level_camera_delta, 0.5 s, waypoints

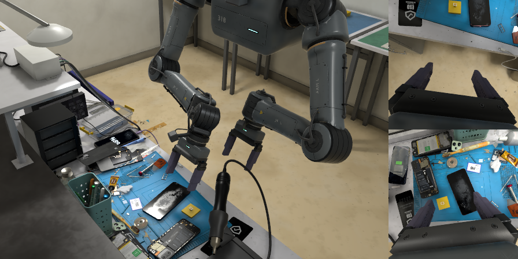R -34 801 898, -35 88 -30, -66 0 75, 93. L 152 829 1026, -35 89 -29, -65 0 76, 94. Base. Camera 910, 0 57 82, 100 -1 0

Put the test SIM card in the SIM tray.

R500526500 L500526500 B500500500
